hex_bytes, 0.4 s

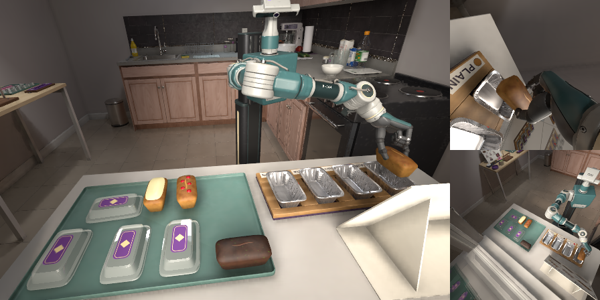R 525 390 634, 7 84 -54, 99 -1 12, 31, tips 16 17 124, 15 82 125, 6 45 63, -10 43 56, -22 42 51. Base. Camera 516, -2 49 87, 100 4 0

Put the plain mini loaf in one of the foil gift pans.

8127F981E80D8087FDD3C800800800800800800800800800800800800800800800800800800
